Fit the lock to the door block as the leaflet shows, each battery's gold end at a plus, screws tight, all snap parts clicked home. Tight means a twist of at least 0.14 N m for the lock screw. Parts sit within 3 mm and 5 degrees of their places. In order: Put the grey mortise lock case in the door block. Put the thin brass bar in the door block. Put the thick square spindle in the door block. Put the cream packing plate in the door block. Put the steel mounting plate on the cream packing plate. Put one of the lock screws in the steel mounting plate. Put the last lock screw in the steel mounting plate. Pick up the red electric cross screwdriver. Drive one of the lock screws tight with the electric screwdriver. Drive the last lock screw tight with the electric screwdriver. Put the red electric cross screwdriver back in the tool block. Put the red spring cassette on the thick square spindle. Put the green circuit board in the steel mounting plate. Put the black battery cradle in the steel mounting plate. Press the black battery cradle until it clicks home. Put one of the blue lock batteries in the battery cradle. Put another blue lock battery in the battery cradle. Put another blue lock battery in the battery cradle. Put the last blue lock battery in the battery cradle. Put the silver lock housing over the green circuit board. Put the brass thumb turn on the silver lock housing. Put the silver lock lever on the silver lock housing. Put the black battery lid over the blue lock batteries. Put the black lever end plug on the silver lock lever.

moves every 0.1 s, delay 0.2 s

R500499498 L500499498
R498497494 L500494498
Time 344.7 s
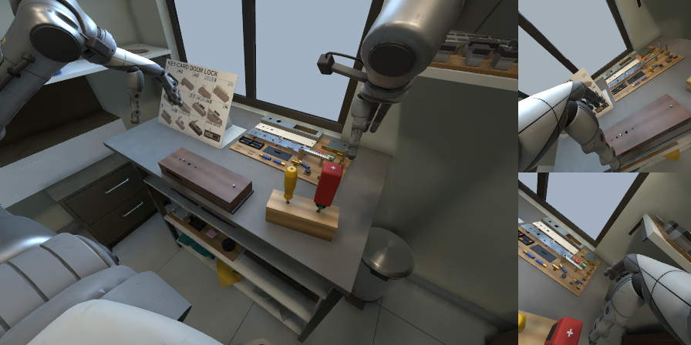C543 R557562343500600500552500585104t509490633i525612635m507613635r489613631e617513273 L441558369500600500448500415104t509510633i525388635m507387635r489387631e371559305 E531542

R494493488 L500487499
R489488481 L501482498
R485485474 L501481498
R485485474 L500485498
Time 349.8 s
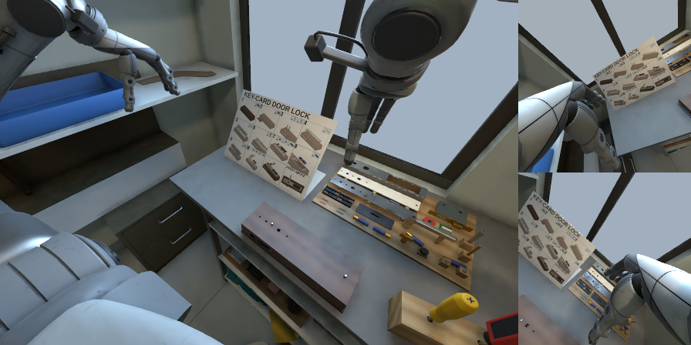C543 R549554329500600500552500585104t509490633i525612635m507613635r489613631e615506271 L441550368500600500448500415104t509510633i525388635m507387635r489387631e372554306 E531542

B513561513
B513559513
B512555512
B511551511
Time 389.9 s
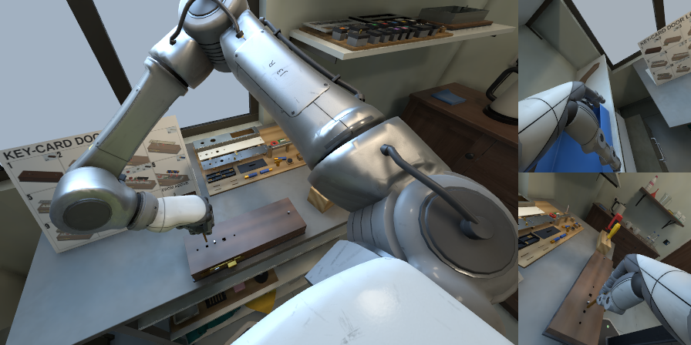C546 R471610306508600504593491536000t517543634i518558635m507549568r489547560e490519346 L350549216500600500563500422104t509510633i525388635m507387635r489387631e385553129 E461546

R502502500t502526488
Rt502526488
Rt502526488
Rt502526488
R501499500t502526488
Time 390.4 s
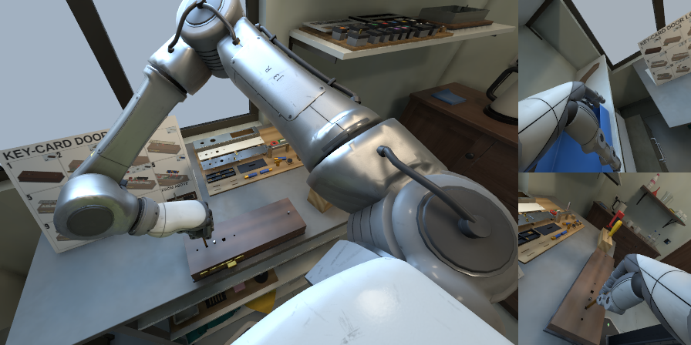C546 R471612306508600503593492536000t517543634i518558635m507549568r489547560e490520346 L350549216500600500563500422104t509510633i525388635m507387635r489387631e385553129 E461546

Rt502526488
Rt502526488
Rt502526488
Rt502526488
Rt502526488
Rt501526488
R502500500t501526488
R502502499502499499500t501526488
R502504499t501526488
R501504499t501526488
R501503500t501526488
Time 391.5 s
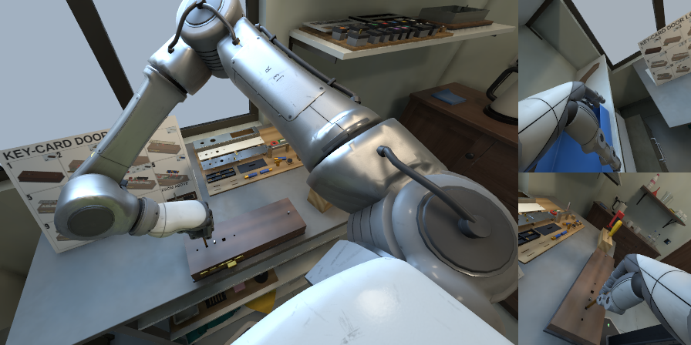C546 R471613306508600505593490536000t517543634i518558635m507549568r489547560e488521345 L350549216500600500563500422104t509510633i525388635m507387635r489387631e385553129 E461546

R501504500t501526488
R502504500t501526488
Rt501526488
R501500499t501525488
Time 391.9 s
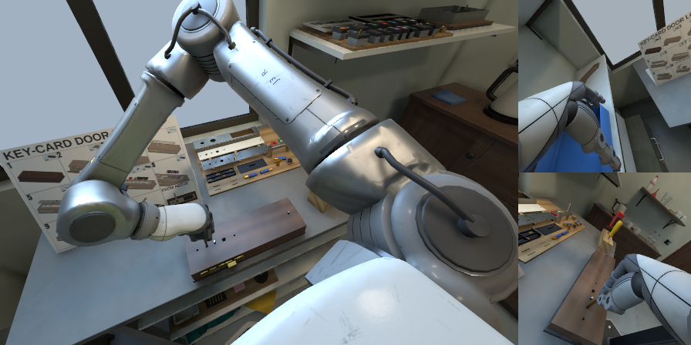C546 R471614306509599505593490536000t517543634i518558635m507549568r489547560e488522345 L350549216500600500563500422104t509510633i525388635m507387635r489387631e385553129 E461546

Rt501525488
Rt501525488
R501501500t501526489
R501504500t501526489
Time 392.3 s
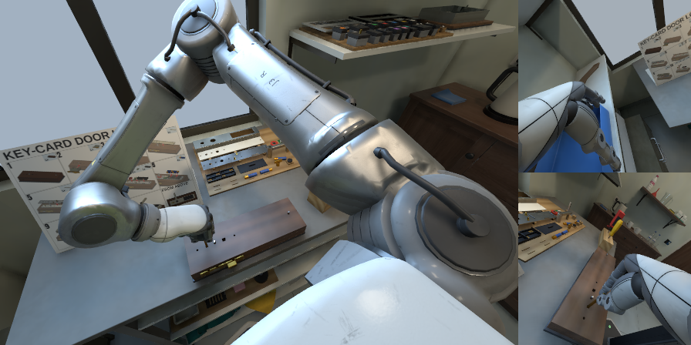C546 R471615306509600505593490536000t517543633i518558635m507549568r489547560e487522345 L350549216500600500563500422104t509510633i525388635m507387635r489387631e385553129 E461546

R502507500t501526489
R502510500t501526488
R502513500t501526488
R501514500t501526488
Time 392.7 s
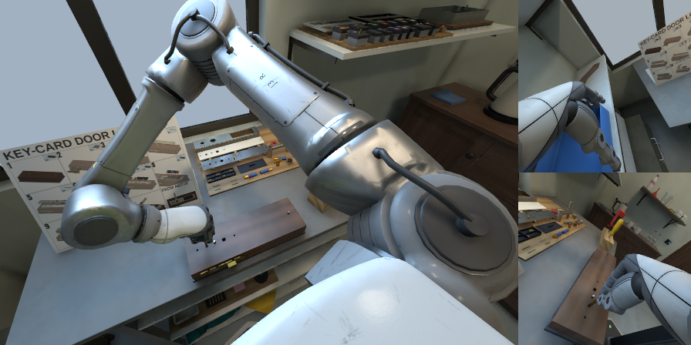C546 R471617306508600505593490536000t517543634i518558635m507549568r489547560e487525345 L350549216500600500563500422104t509510633i525388635m507387635r489387631e385553129 E461546

R501512500t501526488
R501508500t501526488
R501504500t501526488
Rt501526488
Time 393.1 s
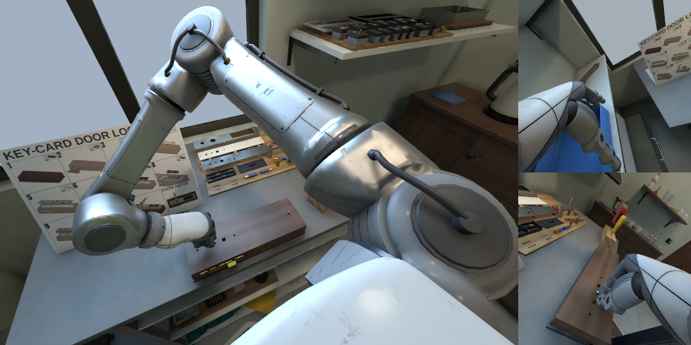C546 R471623306509599505593490536000t517543634i518558635m507549568r489547560e485529345 L350549216500600500563500422104t509510633i525388635m507387635r489387631e385553129 E461546

Rt501526488
Rt501526488
Rt501526488
Rt500513495i503486494
Rt500499500i500499500
Ri500501500
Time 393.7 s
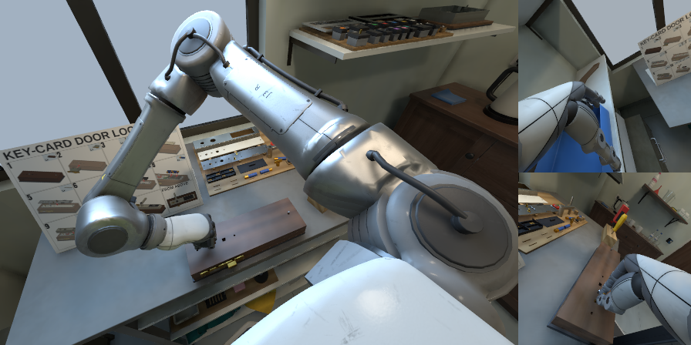C546 R471623306508600505593490536000t517543634i518558635m507549568r489547560e485529345 L350549216500600500563500422104t509510633i525388635m507387635r489387631e385553129 E461546

Ri499501500
Rt500500499
Rt500499500i500501500
Rt499496500i499504499
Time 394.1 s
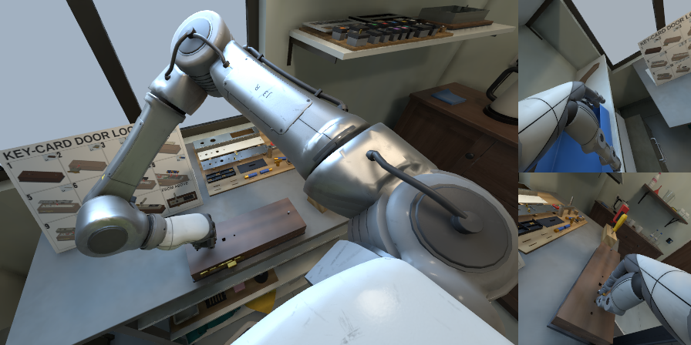C546 R471623306508600505593490536000t517541634i518560636m507549568r489547560e485529345 L350549216500600500563500422104t509510633i525388635m507387635r489387631e385553129 E461546

hold
Rm500500502r500499502
Rr500498505
Rt500499500i500501501m500499507r501497507
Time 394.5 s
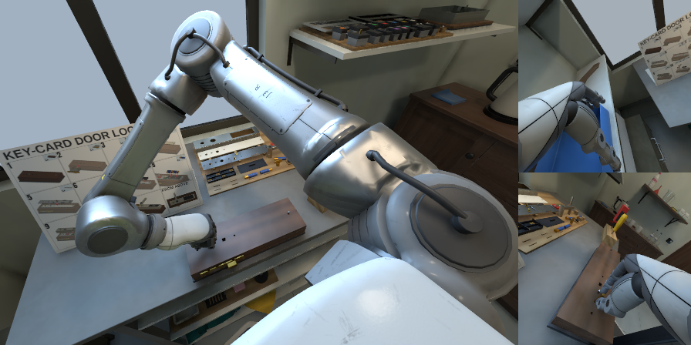C546 R471623306508600505593490536003t516537634i517564635m507549568r489546561e485529345 L350549216500600500563500422104t509510633i525388635m507387635r489387631e385553129 E461546

Rm500499504r501498507
Rm500499507r500499505
Rm500500506r500500503
Rr500500502
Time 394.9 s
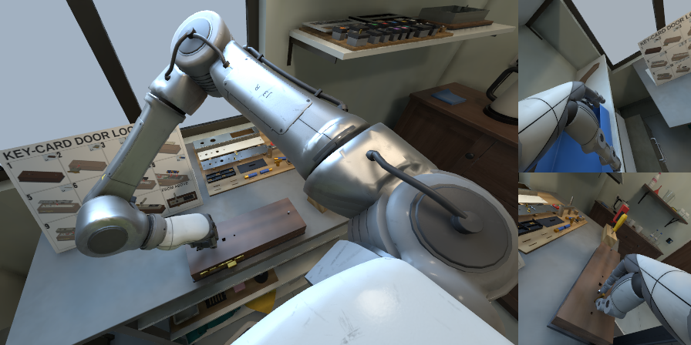C546 R471623306508600505593490536003t516537634i517565636m507547574r489543569e485529345 L350549216500600500563500422104t509510633i525388635m507387635r489387631e385553129 E461546

R502494500
R502485500m500500501
R504474497
R507465492
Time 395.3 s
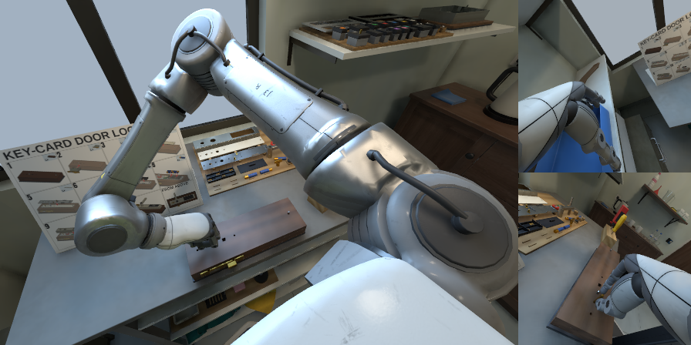C546 R471621306508600505593490536003t516537634i517565636m507547579r489543571e486527345 L350549216500600500563500422104t509510633i525388635m507387635r489387631e385553129 E461546

R514471484e503477495
R522490474
R523507473
R516516481
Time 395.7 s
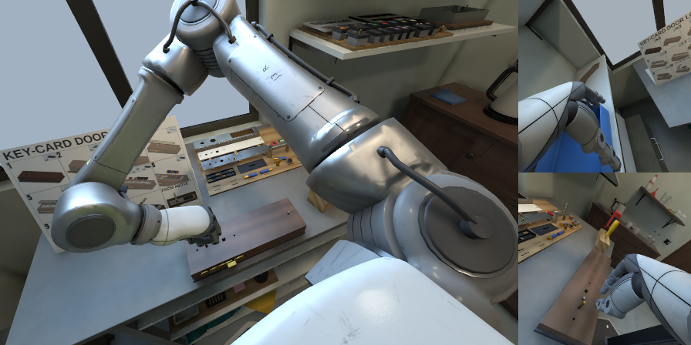C546 R476611300508600505593491536003t516536634i517565636m507547580r489543571e487519343 L350549216500600500563500422104t509510633i525388635m507387635r489387631e385553129 E461546

R509515491
hold
R502501499
hold
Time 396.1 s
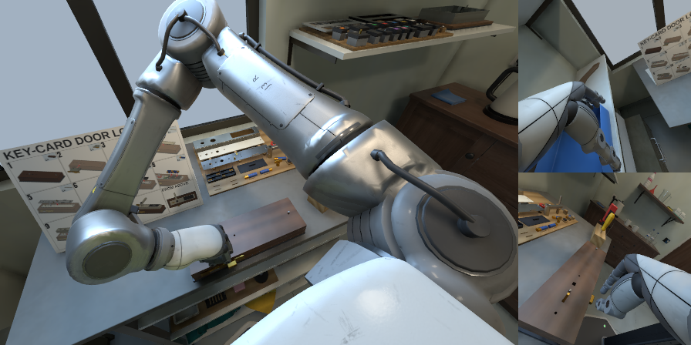C546 R480616294508599505593490536003t516536634i517565636m507547580r489543571e483524342 L350549216500600500563500422104t509510633i525388635m507387635r489387631e385553129 E461546

hold
hold
hold
B495495500
B485487500
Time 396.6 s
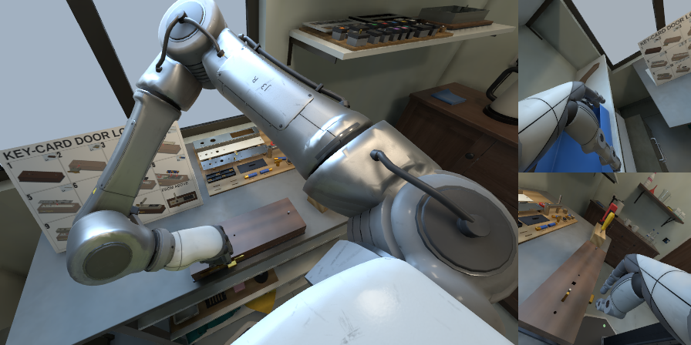C546 R480616294509600505593490536003t516536634i517565636m507547580r489543571e483524342 L350549216500600500563500422104t509510633i525388635m507387635r489387631e385553129 E461546

B475477500
B466469500
B459463500
B455460499
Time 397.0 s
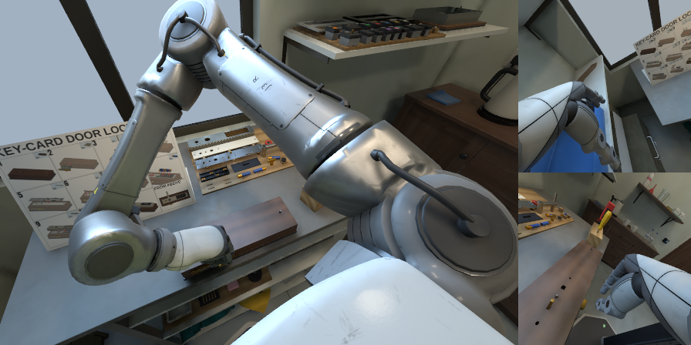C546 R481616294509599505593490536003t516536634i517565636m507547580r489543571e485523342 L351549216500600500563500422104t509510633i525388635m507387635r489387631e386553129 E461546

B454458499
B456459500
B459463500
B466469500
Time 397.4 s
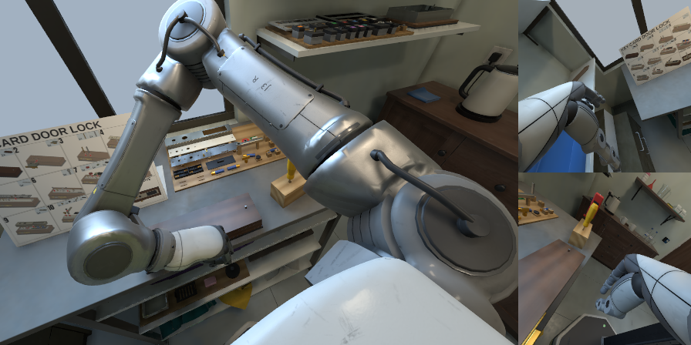C546 R480616294508600505593490536003t516536634i517565636m507547580r489543571e483524342 L350549216500600500563500422104t509510633i525388635m507387635r489387631e384553129 E461546

B475477500
B485486500
hold
hold
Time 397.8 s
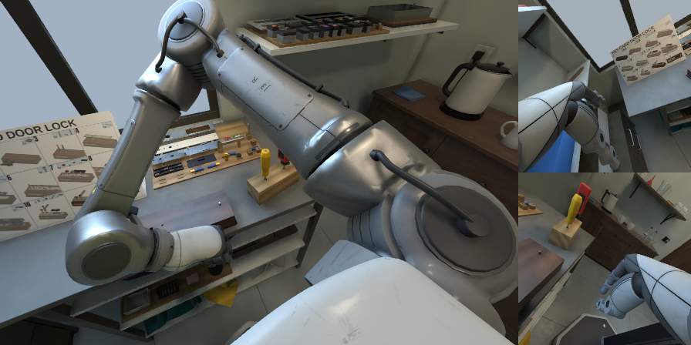C546 R479616295508600505593491536003t516536634i517565636m507547580r489543571e481524342 L349549216500600500563500422104t509510633i525388635m507387635r489387631e383553130 E461546

hold
hold
hold
hold
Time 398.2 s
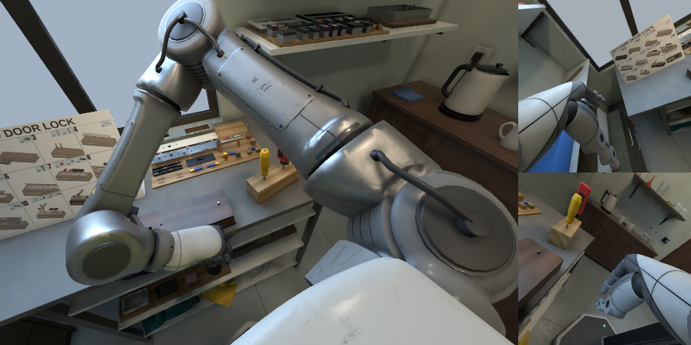C546 R480616294509599505593490536003t516536634i517565636m507547580r489543571e484524342 L350549216501600500563500422104t509510633i525388635m507387635r489387631e385553129 E461546

hold
hold
hold
hold
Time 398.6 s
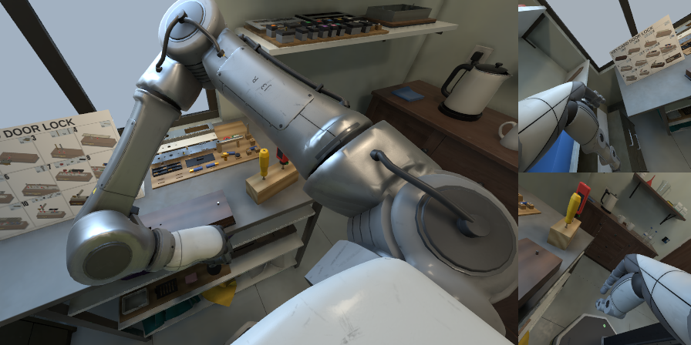C546 R480616294508600505593490536003t516536634i517565636m507547580r489543571e483524342 L350549216500600500563500422104t509510633i525388635m507387635r489387631e385553129 E461546

R503499507t500498501i500502500
R503498515
R504498526
R504498536
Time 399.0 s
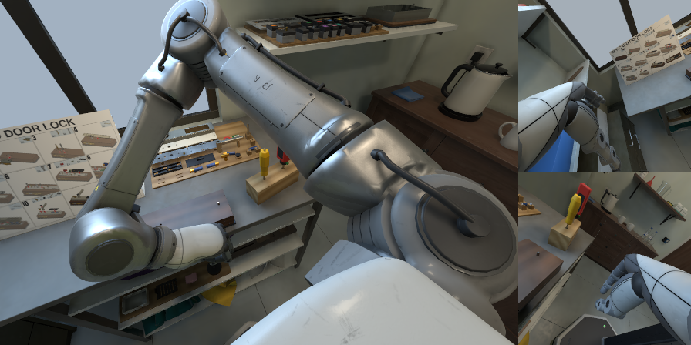C546 R481616298508600505593490536005t516535635i517566636m507547580r489543571e486523344 L350549216500600500563500422104t509510633i525388635m507387635r489387631e385553129 E461546

R505497546
R506497552
R506497555
R506497556
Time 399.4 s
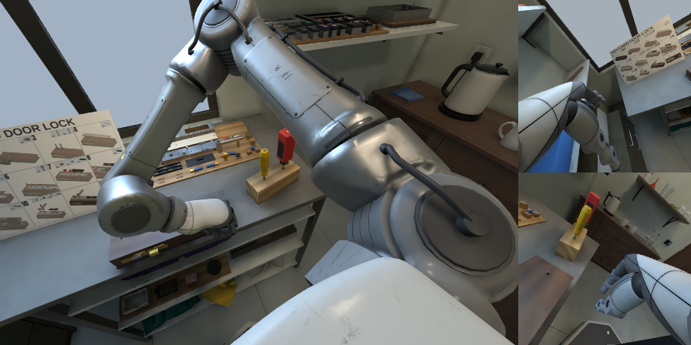C546 R482615316508600504593491536006t516535635i517567636m507547580r489543571e500520352 L350549216500600500563500422104t509510633i525388635m507387635r489387631e385553129 E461546

R506496557e535491512
R506496557e531491509
R505496556501500501500
R506497556
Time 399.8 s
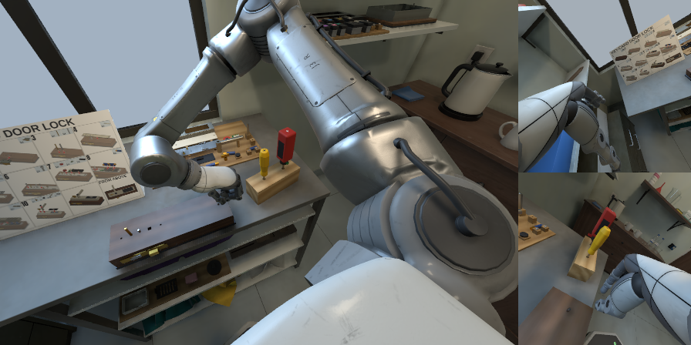C546 R484613339508600504593491536006t516535635i517567636m507547580r489543571e515517358 L350549216500600500563500422104t509510633i525388635m507387635r489387631e385553129 E461546

R506498557
R506498557
R505497556
R505497556
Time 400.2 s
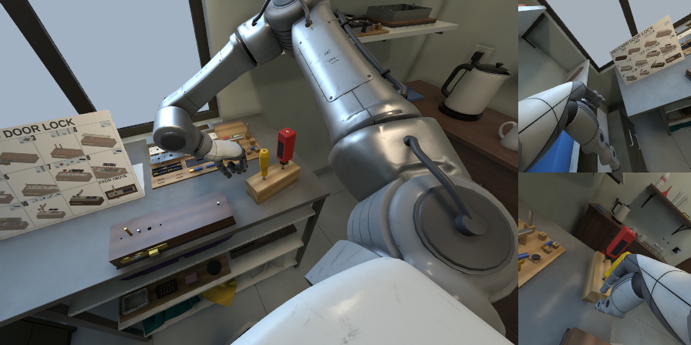C546 R486613363508600504593491536006t516535635i517567636m507547580r489543571e526517361 L350549216500600500563500422104t509510633i525388635m507387635r489387631e385553129 E461546

R505497556500499501500
R506498556
R506498557
R505498557e495509502
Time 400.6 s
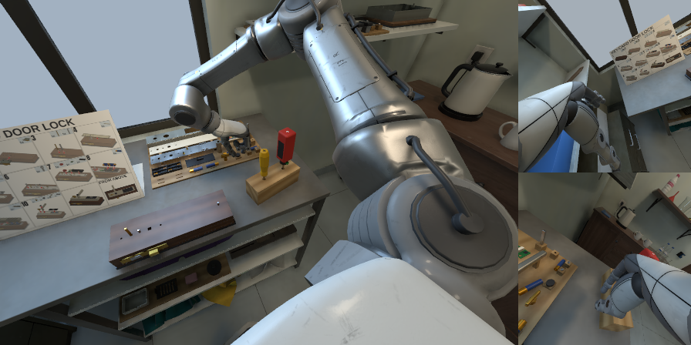C546 R488612387508600502593492536006t516535635i517567636m507547580r489543571e531519362 L350549215500600500563500422104t509510633i525388635m507387635r489387631e385553129 E461546

R505498557e491511502
R505498556e488513502
R505499556e487518502
R505500556
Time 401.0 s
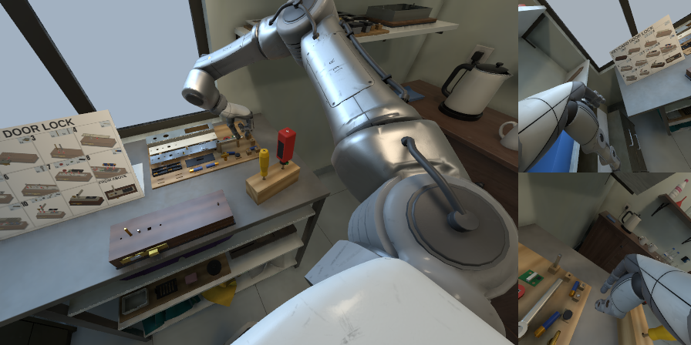C546 R490611411508600502593492536006t516535635i517567636m507547580r489543571e529523363 L350549215500600500563500422104t509510633i525388635m507387635r489387631e385553129 E461546

R505501555
R504502552
R503504542
R502505530
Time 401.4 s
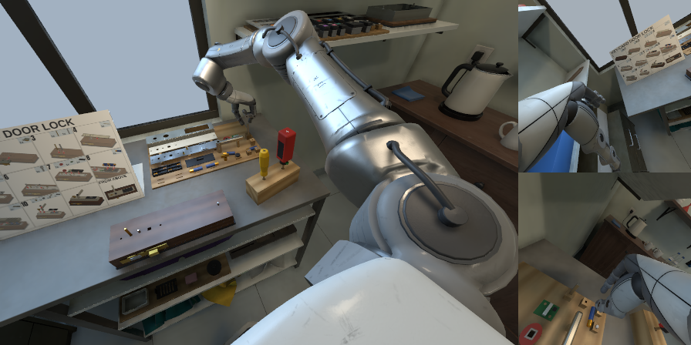C546 R492612434508600502593492536006t516535635i517567636m507547580r489543571e521535364 L350549215500600500563500422104t509510633i525388635m507387635r489387631e385553129 E461546

R501507515
R500509505
R500506500
hold
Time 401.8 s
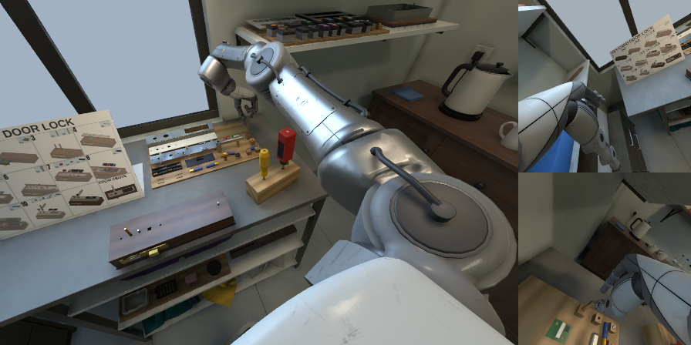C546 R493615442508600503593492536006t516535635i517567636m507547580r489543571e514544363 L350549215500600500563500422104t509510633i525388635m507387635r489387631e385553129 E461546

hold
hold
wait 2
R502500499
R502500498
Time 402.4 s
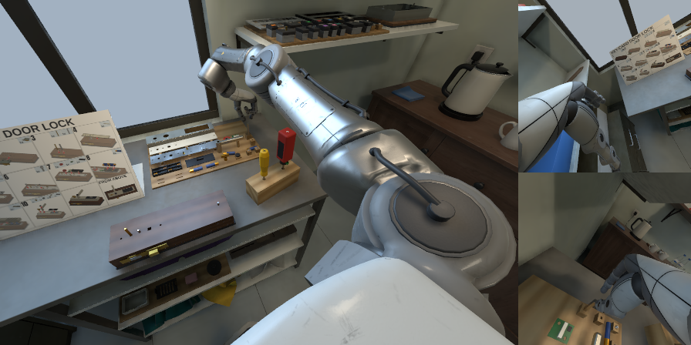C546 R492616442507600504593492537006t516535635i517567636m507547580r489543571e514544363 L350549215500600500563500422104t509510633i525388635m507387635r489387631e385553129 E461546

hold
hold
hold
R502502499499501500500
R503506499499502501500
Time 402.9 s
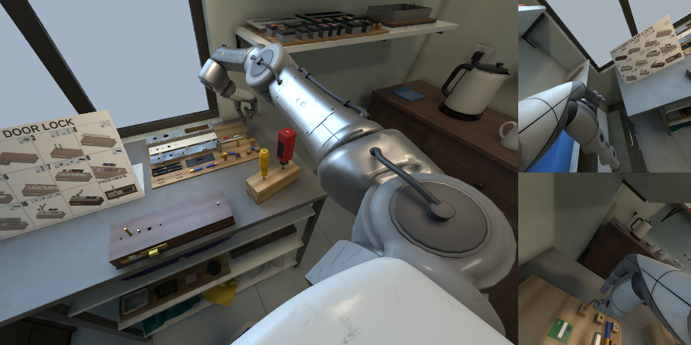C546 R492616442507600504593492537006t516535635i517567636m507547580r489543571e515544363 L350549215500600500563500422104t509510633i525388635m507387635r489387631e385553129 E461546

R502510499
R502512499
R502514499
R502513499
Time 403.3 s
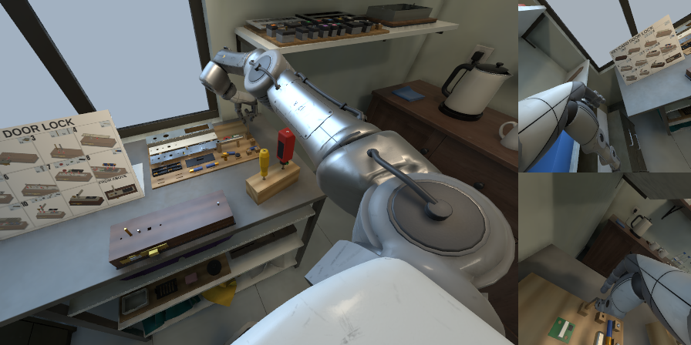C546 R493620442507600502593493535006t516535635i517567636m507547580r489543571e513548362 L350549215500600500563500422104t509510633i525388635m507387635r489387631e385553129 E461546

R501509499
R501506499
hold
hold
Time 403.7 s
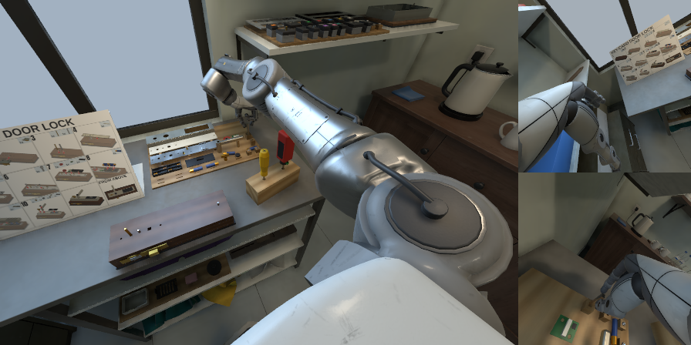C546 R493624442507600502593493535006t516535635i517567636m507547580r489543571e512552362 L350549215500600500563500422104t509510633i525388635m507387635r489387631e385553129 E461546

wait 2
Rt501504500i500498500
Rt501507500i500495500
Ri500495500
Rt501506500i500494500
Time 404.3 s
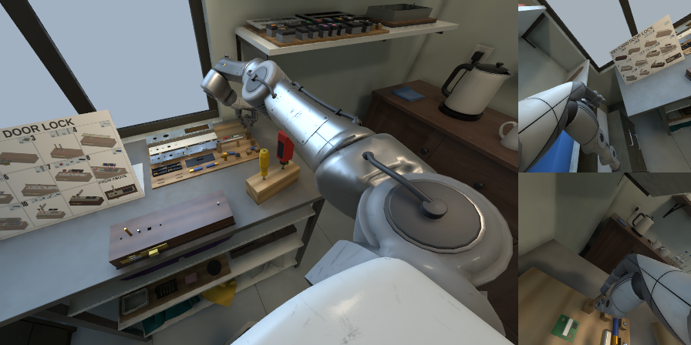C546 R493625442507600503593493535004t516536635i517566636m507547580r489543571e512552362 L350549215500600500563500422104t509510633i525388635m507387635r489387631e385553129 E461546

Rt501502500i501494500
Rt501511496i502490496m500500499r500500499
Rt503521491i504480491m500500497r500500497
Rt504530486i505473486m500500496
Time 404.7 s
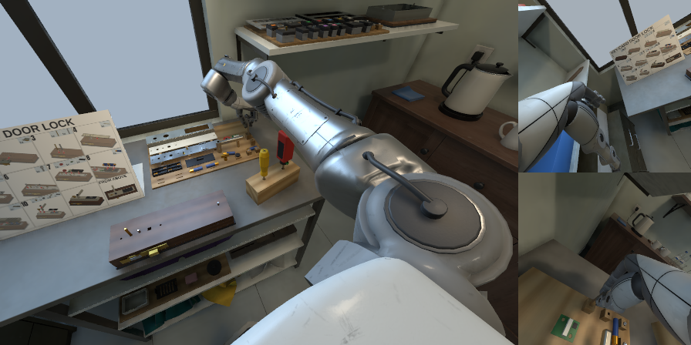C546 R493624442507600503593493535000t517540635i517561637m507547580r489543571e512552362 L350549215500600500563500422104t509510633i525388635m507387635r489387631e385553129 E461546

Rt503528487r500500497
Rt503528488m500500497r500500497
Rt503527488m500500497r500500497
Rt503528488m500500497r500500497
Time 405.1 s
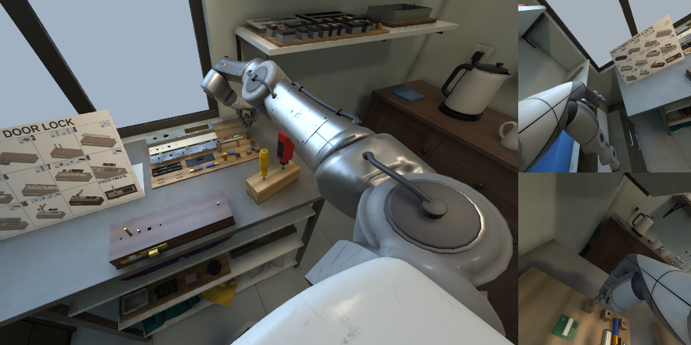C546 R493625442507600503593493535000t517543634i518560636m507547576r489543568e512552362 L350549215500600500563500422104t509510633i525388635m507387635r489387631e385553129 E461546

Rt503528488m500500497r500501497
R502498499t503528488m500500497r500501497
R502493499t503528488m500500497r500501497
R502485498t503528488m500500497r500501498
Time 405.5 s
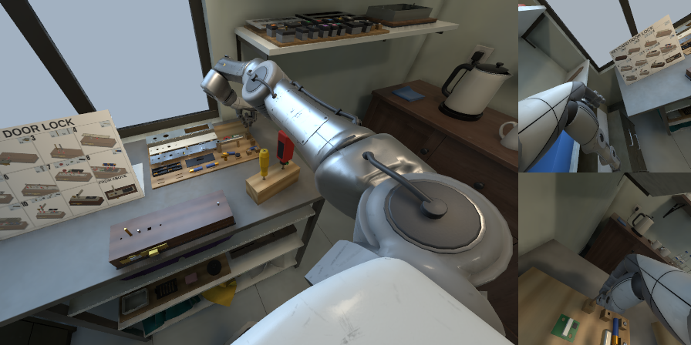C546 R493625442507600503593493535000t517543634i518560635m507547572r489544563e512552362 L350549215500600500563500422104t509510633i525388635m507387635r489387631e385553129 E461546

R502475498t503528488m500501497
R500468495t503527487r500502499
R493466482t503527487
R485469467t503527487
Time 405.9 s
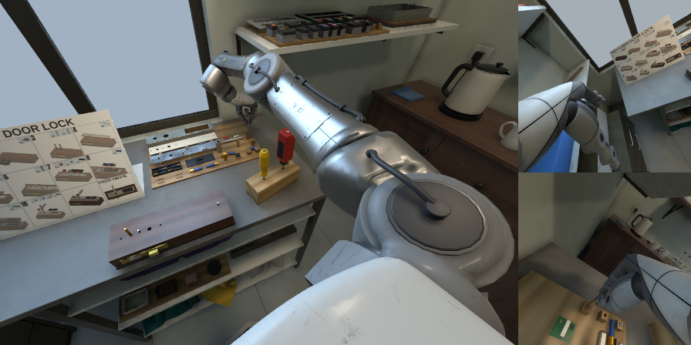C546 R493617442507600503593493535000t517543634i518560636m507548568r489545561e515544363 L350549215500600500563500422104t509510633i525388635m507387635r489387631e385553129 E461546

R479476457t503527488
R477484453t503527488
R476490452t503527488
R476492452t503527488
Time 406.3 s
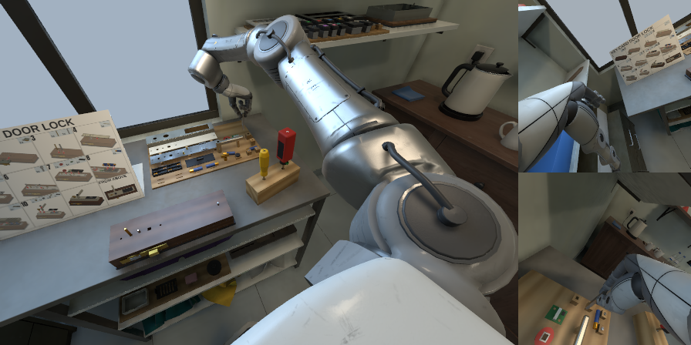C546 R485606428506600504593493535000t517543634i518560636m507549568r489547560e520528362 L350549215500600500563500422104t509510633i525388635m507387635r489387631e385553129 E461546

R476494451t503527488
R475495451t503527488e486489493
R475496451t504527488
R475498451t504527488
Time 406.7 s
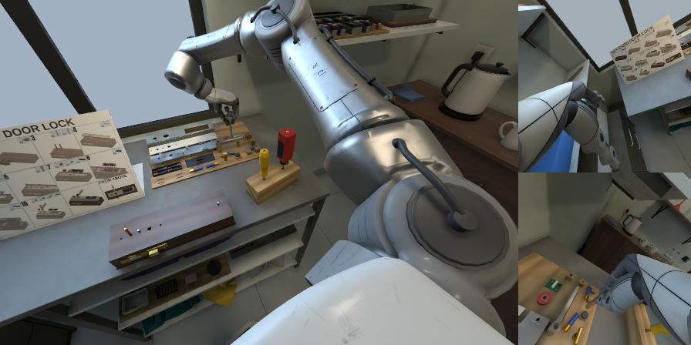C546 R475603408507600504593492535000t517543634i518560636m507549568r489547560e518521360 L350549215500600500563500422104t509510633i525388635m507387635r489387631e385553129 E461546

R475499451t504527488
R476500452t504527488
R476500451t504527488
R475500451t504527488
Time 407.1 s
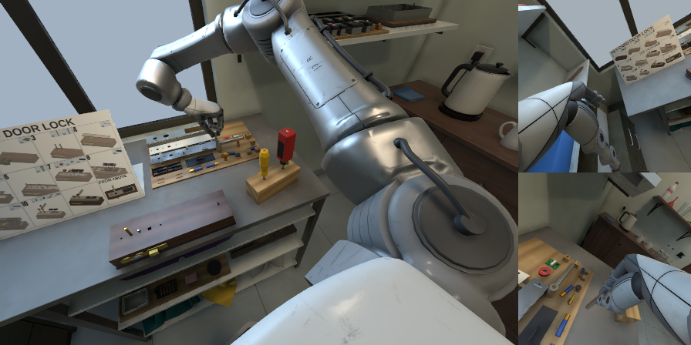C546 R464602388507600504593492535000t517543634i518560636m507549568r489547560e512519357 L350549215500600500563500422104t509510633i525388635m507387635r489387631e385553129 E461546

R475500450t504527488
R475501450t504527488e471499485
R476502451t504527488e467494480
R476502451t504527488e466495478
